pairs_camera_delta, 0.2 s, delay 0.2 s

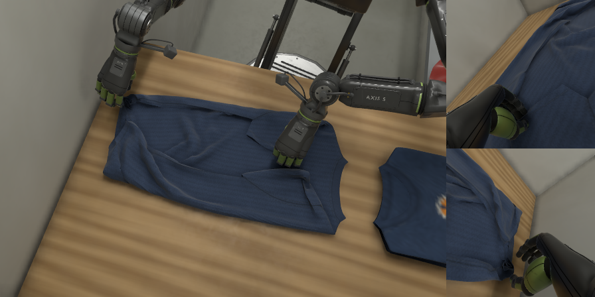R -268 -146 1030, -20 28 94, -39 86 -33, 34, tips 15 22 124, 21 71 126, 4 71 126, -13 71 122, -28 74 109. L 160 9 1019, 0 37 93, 57 -76 31, 7, tips 15 -35 124, 21 -57 125, 4 -56 125, -13 -56 122, -28 -58 109. Base. Camera 970, 1 -37 -93

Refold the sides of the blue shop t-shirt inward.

R: position x=+0 y=+0 z=+0 grip=-1 thumb thumb_x=+0 thumb_y=+0 thumb_z=+0 index index_x=+0 index_y=+0 index_z=+0 middle middle_x=+0 middle_y=-1 middle_z=+0 ring ring_x=+0 ring_y=+0 ring_z=+0 little little_x=+0 little_y=+0 little_z=+0 | L: grip=-6 thumb thumb_x=+0 thumb_y=-9 thumb_z=+0 index index_x=+0 index_y=+9 index_z=+0 middle middle_x=+0 middle_y=+9 middle_z=+0 ring ring_x=+0 ring_y=+8 ring_z=+0 little little_x=+0 little_y=+8 little_z=+0
